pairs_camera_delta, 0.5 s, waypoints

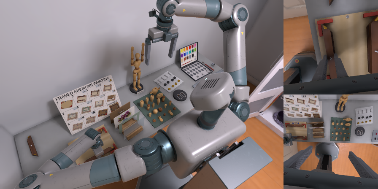R 88 -183 859, -4 65 76, 88 -33 34, 128. L -281 391 1089, -8 66 75, -57 -64 51, 23. Base. Camera 1132, 5 -65 -76

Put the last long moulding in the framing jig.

R: position x=+1 y=-1 z=+1 | L: position x=+2 y=+6 z=+1 rotation rx=+1.1 ry=+1.2 rz=-0.9 grip=-22
